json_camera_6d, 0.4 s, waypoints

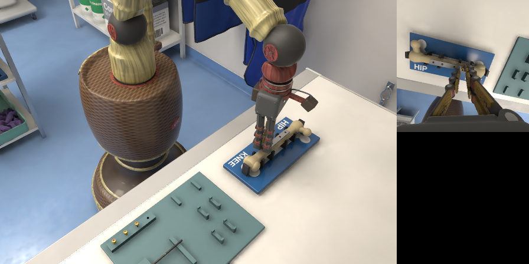R 168 24 888, 0 70 71, -51 61 -60, 14. Base. Camera 730, 0 -70 -72
{"arm": {"position": [0.168, 0.024, 0.888], "rotation": [0.861, 0.364, -0.355, -0.508, 0.615, -0.603], "gripper": 0.014}, "base": [0.000, 0.000, 0.000]}

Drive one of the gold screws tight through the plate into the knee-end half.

{"arm": {"position": [0.168, 0.027, 0.883], "rotation": [0.926, -0.270, 0.265, 0.378, 0.658, -0.651], "gripper": 0.014}, "base": [0.000, 0.000, 0.000]}
